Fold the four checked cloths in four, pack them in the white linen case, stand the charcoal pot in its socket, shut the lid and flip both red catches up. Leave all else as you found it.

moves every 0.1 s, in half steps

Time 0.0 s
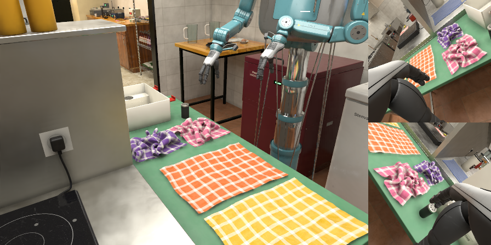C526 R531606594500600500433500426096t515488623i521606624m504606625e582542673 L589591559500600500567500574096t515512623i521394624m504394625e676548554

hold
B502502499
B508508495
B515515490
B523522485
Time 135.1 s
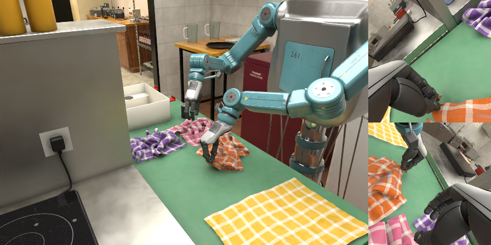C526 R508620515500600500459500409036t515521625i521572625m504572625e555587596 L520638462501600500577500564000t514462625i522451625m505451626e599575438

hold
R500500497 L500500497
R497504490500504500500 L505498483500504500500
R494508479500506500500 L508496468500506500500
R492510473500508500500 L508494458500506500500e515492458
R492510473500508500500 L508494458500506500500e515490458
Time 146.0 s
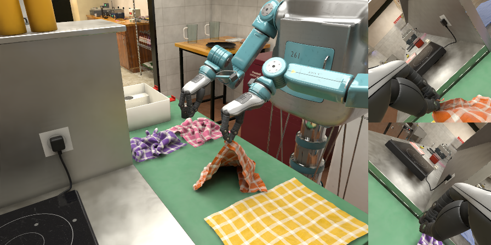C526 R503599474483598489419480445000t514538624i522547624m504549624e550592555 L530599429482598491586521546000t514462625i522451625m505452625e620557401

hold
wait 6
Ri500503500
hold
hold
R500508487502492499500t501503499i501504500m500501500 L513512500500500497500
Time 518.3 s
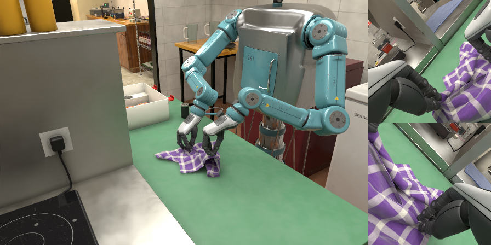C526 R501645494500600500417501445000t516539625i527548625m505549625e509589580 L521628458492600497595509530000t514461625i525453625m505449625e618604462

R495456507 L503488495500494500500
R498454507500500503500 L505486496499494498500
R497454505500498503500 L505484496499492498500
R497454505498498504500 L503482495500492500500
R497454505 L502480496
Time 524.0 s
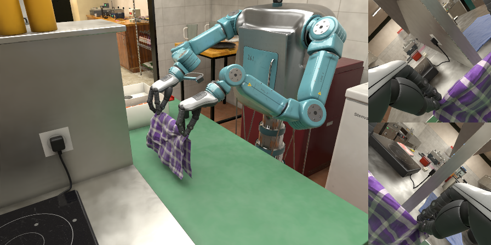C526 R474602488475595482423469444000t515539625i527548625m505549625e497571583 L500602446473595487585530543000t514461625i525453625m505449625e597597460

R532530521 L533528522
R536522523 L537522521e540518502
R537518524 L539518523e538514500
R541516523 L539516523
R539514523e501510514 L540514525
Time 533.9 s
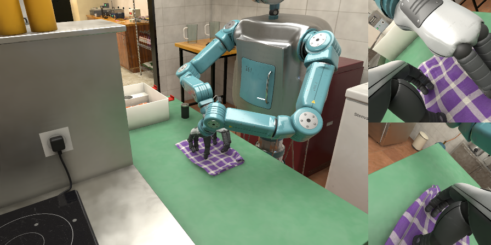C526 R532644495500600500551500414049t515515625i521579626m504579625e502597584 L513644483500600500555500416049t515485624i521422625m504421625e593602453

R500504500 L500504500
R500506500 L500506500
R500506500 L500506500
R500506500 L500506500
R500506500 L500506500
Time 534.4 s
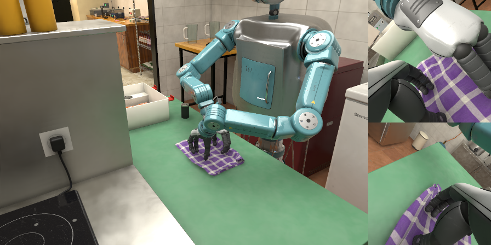C526 R532646495500600500550500414049t515515625i521579626m504579625e503598584 L513646483500600500555500416049t515485624i521422625m504421625e593603453

R500506500 L500506500
R500506500 L500506500
R500506500 L500506500
R500506500500500500500
Rt500501500 Lt500499501m500500501
hold
Ri499500499
Rt500505500i500495500m500496500 Lt500495500i500504500m500504500
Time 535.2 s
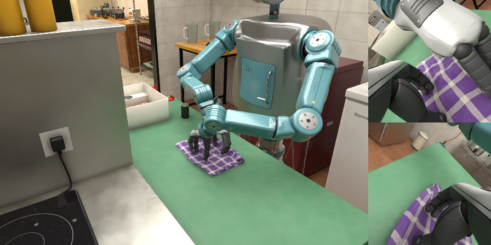C526 R533646495500600500550500414049t515514625i521578625m504578625e503598584 L512646483500600500555500416048t515485625i521422625m504422625e593603453

Rm500495500 Li500505500m500505500
Rt500505500m500495500 Lt500495500i500505500
Rt500505500i500495500m500495500 Lt500495500i500505500m500505500
Rt501505500i500494500m500495500 Lt500495500i500505500m500504500
Rt501505500i500494500m500495500 Lt500495500i500505500m500504500
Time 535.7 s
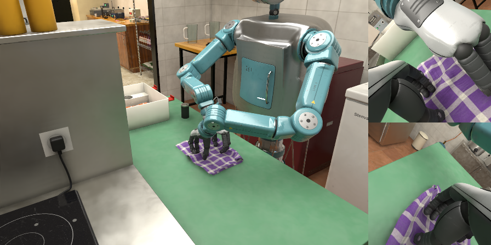C526 R533646495500600500550500414036t515519625i521570626m504570625e503598584 L512646483500600500555500416034t515479625i521430625m504430625e593603453

Rt501505500i500494500m500495500 Lt500495500i500505500m500504500
Rt500506500i500494500m500495500 Lt500494499i500505500m500504500
Rt500506500i500494500m500495500 Lt501494499i500505500m500504500
Rt500506500i500494500m500495500 Lt501495500i500505500m500504501
R498504501t500507499i500494499m500495500 Li500505500m500504500
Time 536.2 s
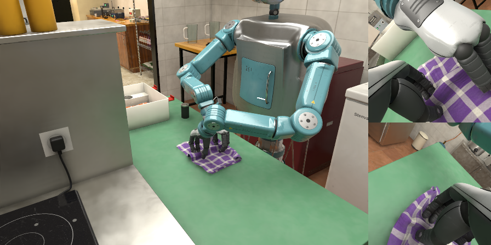C526 R533646495500600500550500414022t515525625i521562626m504562625e503598584 L512646483500600500555500416020t515472624i521437625m504436625e593603453

Rt500507499i500494499m500495500 Lt500497500i500505500m500504500
R500506500t500506500i500494500m500495500 L502506499t500495500i500505500m500505500
Rt500505500m500495500 Li500505500
Rt501505500i500495500m500495500 Lt500495500i500506500m500504500
Rt501507500i500494500m500495500 Lt500495500i500506500m500505500
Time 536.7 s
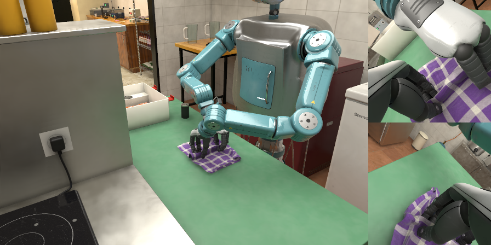C526 R533646495500600500550500414009t515531625i521555626m504555625e503598584 L512646483500600500555500416010t515468625i521443626m504442625e593603453

Rt501507500i500493500m500495500 Lt500494499i500507499m500505500
Rt500508499i500492498m500495500 Lt500494500i500501499m500505500
Rt500508499m500494500 Lt500494500m500505500
Rt501507498i499497499m500499499 Lt500499500m500506500
R498508501t502516495i498491496m501496497 L502506499m500506499
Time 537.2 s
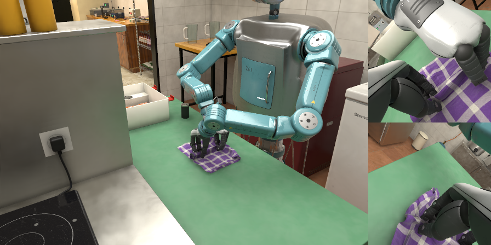C526 R533646495500600500550500414000t514535625i522550626m504550626e503598584 L512646483500600500555500416004t515466625i521445625m504448626e593603453

Rt503524492i498486494m501493496 Lt500493498i500503499m500502498
R500506500t503526490i498484493m501492496 Lt501484495i499508497m500503497
R500506500 Lt502477492i499512495m500505496
Rm500492496 Lt502476491i499514495m501507497
hold
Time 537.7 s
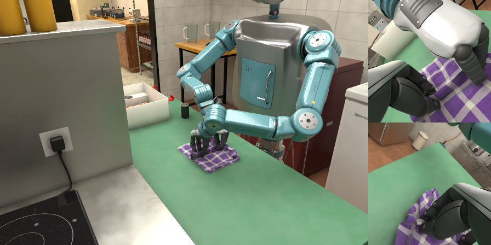C526 R533646495500600500550500414000t513537625i521550625m504550625e503598584 L513646483500600500555500416000t515462625i522447625m504448625e593603453

hold
Lm500508496
hold
hold
L500508497
hold
L502506499
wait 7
R498484501 L500486497
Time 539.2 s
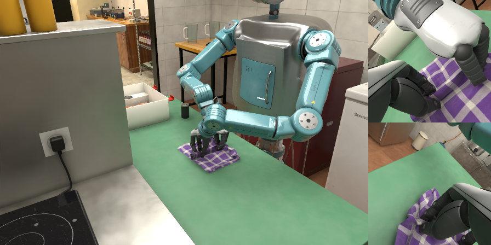C526 R533646495500600500550500414000t513537625i521550625m503550625e503598584 L513646483500600500555500416000t516462625i523447625m504448625e593603453

R496462501500502500500 L500462497500498500500
R496446498 L498446497
R496446498500502500500 L496446498
R495446497 L495448497
R492448496502502499500 L493448495500498500500
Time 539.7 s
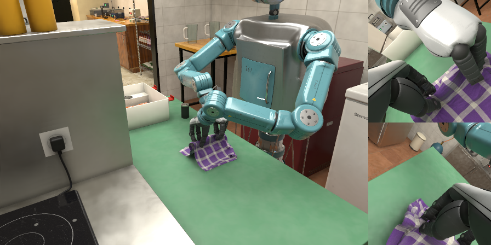C526 R531632494500600500549500413000t513537625i521550625m503550625e500593583 L512632482500600500556500417000t516462625i523447625m504448626e591599450

R489448493 L493448495
R490448490500502500500 L491446492
R489448489 L489448489502498499500
R487448487 L484448487
R485450484 L483450485
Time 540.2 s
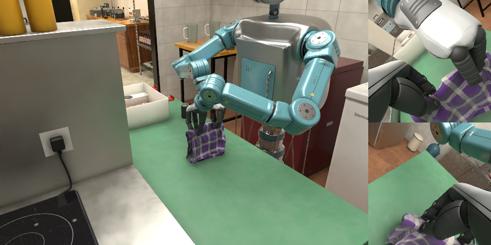C526 R528618492500600500548500412000t513537625i521550625m503550625e497587580 L509618479500600500557500418000t516462625i523447625m504448626e587593448

R481452482500502500500 L482452484
R480454480 L481456482500498500500
R480458480 L480458480
R478460479500502500500 L478460479
R476462476 L476460476
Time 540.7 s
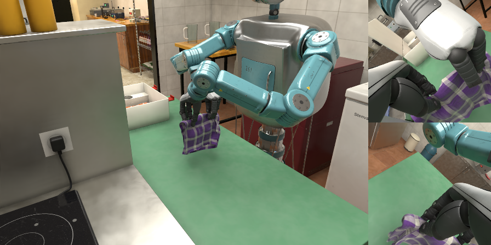C526 R523607486500600500547500412000t513537625i521550625m503550625e496579574 L503607474500600501558500418000t516462625i523447625m504448626e581586448

R473464473 L473464473498498501500
R471464470 L471466470
R468468466498502501500 L468468466500498500500
R470472468 L470470468
R480482480 L481482479
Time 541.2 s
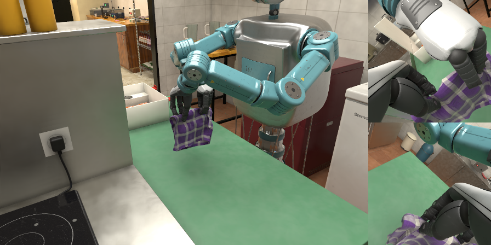C526 R515598478500600500546500411000t513537625i521550625m503550625e498572567 L496598466500600501559500419000t516462625i523447625m504448626e573577449

hold
hold
hold
hold
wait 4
B500499500
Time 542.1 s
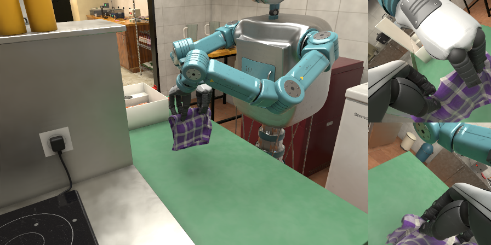C526 R515598478500600500546500411000t513537625i521550625m503550625e498571566 L496598466500600500559500419000t516462625i523447625m504448626e573576449

B500493500
R500500500 B500484500
B500474500
B500464501
B500455501
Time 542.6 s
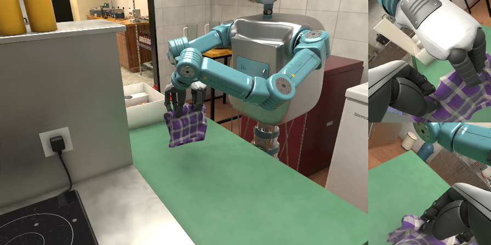C526 R509598487500600500546500411000t513537625i521550625m503550625e492571575 L490598475500600501559500419000t516462625i523447625m504448626e567576458

B500448501
B499443501
B499439501
B500436501
B500434501
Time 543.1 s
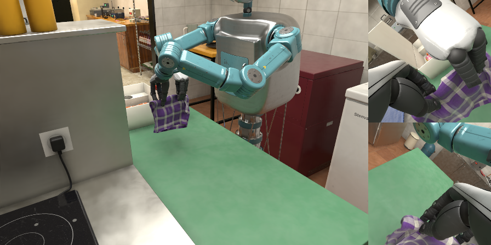C526 R493598515500600500546500411000t513537625i521550625m503550625e476571603 L474598502500600500559500419000t516462625i523447625m504448626e551576486

B500434501
B500437501
B499441501
B499447501
B500453500
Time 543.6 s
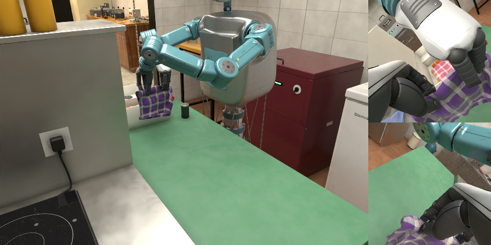C526 R476598544500600500547500411000t513537625i521550625m503550625e459571632 L457598532500600500560500420000t516462625i523447625m504448626e534576515

B500461500
B500470501
B500480501
B500490500
hold
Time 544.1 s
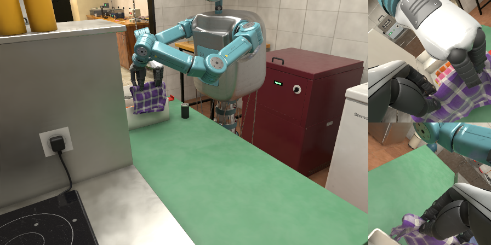C526 R468598557500600499547500412000t513537625i521550625m503550625e451571644 L450598544500600500560500420000t516462625i523447625m504448626e527576528

hold
hold
hold
hold
hold
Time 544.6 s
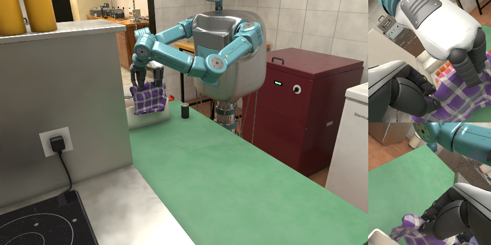C526 R469598556500600500547500412000t513537625i521550625m503550625e451571644 L450598544500600500560500420000t516462625i523447625m504448626e527576528

hold
hold
R490506513 L491506515
R481512525 L481512528
R478516530500502500500 L476516534
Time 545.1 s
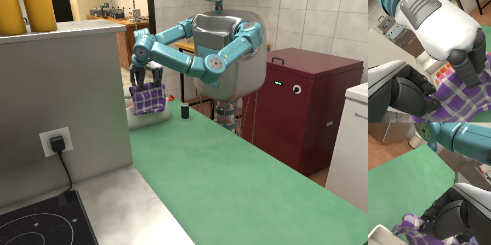C526 R467599559500600500547500412000t513537625i521550625m503550625e450572647 L448599547500600501560500420000t516462625i523447625m504448626e525576529

R479518529 L476518531
R483522526 L479520529498502501500
R484524525502500499500 L484522528
R484528525 L486528524
R486530524 L487532523
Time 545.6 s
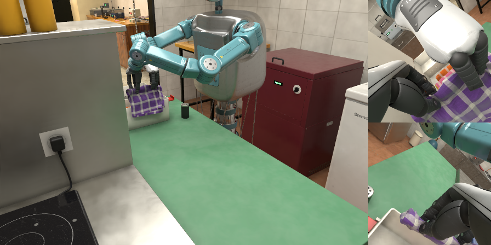C526 R462605566500600500546500411000t513537625i521550625m503550625e447577654 L443605554500600500559500419000t516462625i523447625m504448626e522578534

R486534521 L487534523
R488536520 L486534521
R489536521 L486536521
R487536523 L488534520
R487534523 L487534523
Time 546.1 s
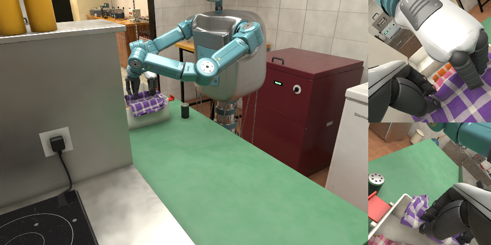C526 R459614572500600500546500411000t513537625i521550625m503550625e447582661 L439614560500600500559500419000t516462625i523447625m504448626e520582538

R487534523 L487534523
R487534523 L487534523
R486532524 L486532524
R484530525 L487528526
R483526526 L485526527
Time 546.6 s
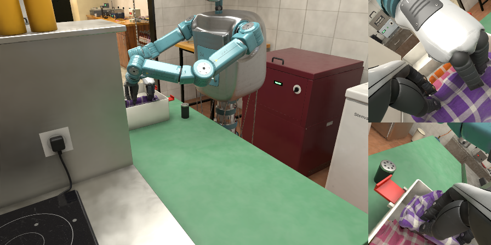C526 R455623578500600500546500411000t513537625i521550625m503550625e447587668 L436623566500600500559500419000t516462625i523447625m504448626e517584544

R484524528 L484524528
R484522531 L481522530
R482520532 L482520532
R480518533 L480518533
R479516532 L480516533e481488525
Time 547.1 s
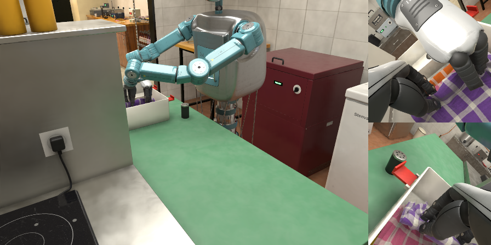C526 R450629586500600500546500411000t513537625i521550625m503550625e447589676 L431629574500600500559500419000t516462625i523447625m504448626e513584551

R480514533 L479514535e480480523
R479514535 L480514533e480478523
R480512533 L482512532e480480526
R488506520 L488506520e486488518
R495502507 L495502507e495496507
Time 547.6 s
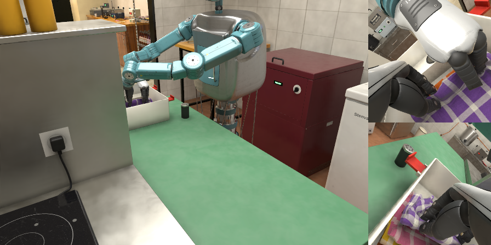C526 R445632594500600500546500411000t513537625i521550625m503550625e447590683 L426632582500600500559500419000t516462625i523447625m504448626e508579557

hold
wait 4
R502500499
hold
hold
hold
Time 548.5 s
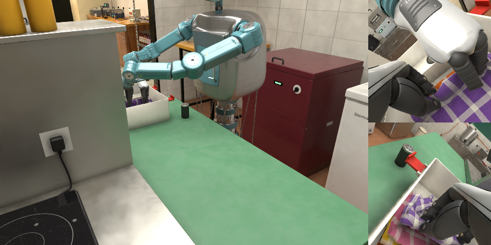C526 R445632594500600500546500411000t513537625i521550625m503550625e447590683 L426632582500600500559500419000t516462625i523447625m504448626e508579557

R497508502t504520492i498488495m501496497 L497506502t501481492i498509495m501505497
R497514505t503505497i500503500m501508500 L497512505502500499500t500496497i498497498m500494499
Rt502487500i500518502m500519501 L498510504t500514499i499483500m500481500
R500502503498500501500t502480500i501525500m500522501 Lt500522501i499481501m500478500
R500500500t501479501i500522499m500515500 Lt500521501i500481501m500483500
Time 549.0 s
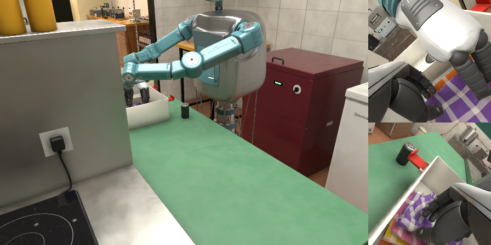C526 R445634594500600500546500411031t515524625i521569627m504569626e447591684 L426634583500600501559500419032t516476624i521430626m504428626e508579559

Rt500489500m500510499 Li500490500
Lt500504500i500496500m500498500
Ri500501500m500503500
L500500500
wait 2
R500468503 L497468500498498501500e501484479
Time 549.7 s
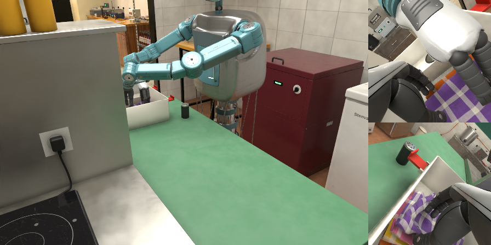C526 R445634594500600500546500411045t515517624i521577625m504576625e447591684 L426634583500600500559500419045t515483625i521423626m504424625e508579559

R500438503502500499500 L497438500498496501500e503468462
R499422506502504499500 L503422498500492500500e507462454
R502422506502508499500 L506422495502488499500e510468454
R503420508500510500500e482462509 L513420490500486500500e516474452
R503424508500512500500 L519424485500484500500
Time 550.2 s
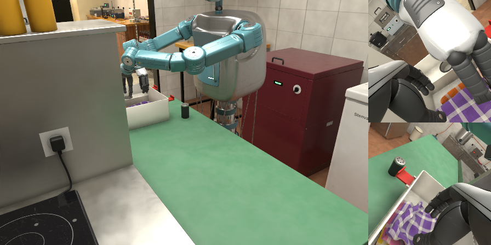C526 R445615596500600500541500409045t515517624i521577625m504576625e443583685 L427615582500600500565500424045t515483625i521423626m504424625e510571547

R503442510500516500500 L524442479500480500500
R506462511500520500500 L525464477502478499500
R506478513500524500500 L530480476502474499500
R505484516499526498500 L534488476500472500500
R506488521499528498500 L542492472500470500500
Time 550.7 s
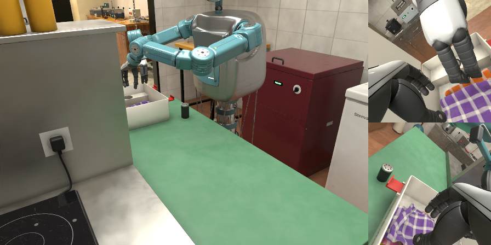C526 R447605599500600500523500403045t515517624i521577625m504576625e442579690 L434605576500600500580500440045t515483625i521423626m504424625e518570535

R506490523500530500500 L545492470500470500500
R507492525502530499500 L550494466502470499500
R507492528502528499500 L554496465502470499500
R508494532500528500500 L560496463500470500500
R509494534500530500500 L565496459500470500500
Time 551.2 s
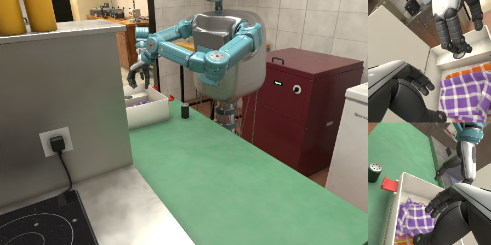C526 R448603606500600500496500400045t515517624i521577625m504576625e442578698 L448604567499600500594501465045t515483625i521423626m504424625e531571522

R508496537500530500500 L569496458502470499500
R508496539500528500500 L574496455500470497500
R511498543500528500500 L577498452499470498500
R509498541502526499500 L575500453499474498500
R507500525502518499500 L548500470500484500500
